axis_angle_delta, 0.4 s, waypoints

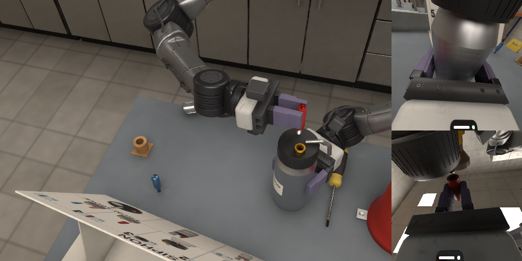R 583 -71 257, 11 99 6, -99 11 0, 18. L 605 -58 91, 88 -47 -1, -47 -88 0, 78. Camera 1090 -32 843, -56 -27 -78, -33 94 -9

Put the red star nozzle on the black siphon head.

right position: -0.1 0.2 -0.8; rotation: -0.54 0.63 0.55 0.3; gripper: 0.9
left position: 0.0 0.0 0.0; rotation: 0.20 0.96 -0.18 0.8; gripper: 6.6
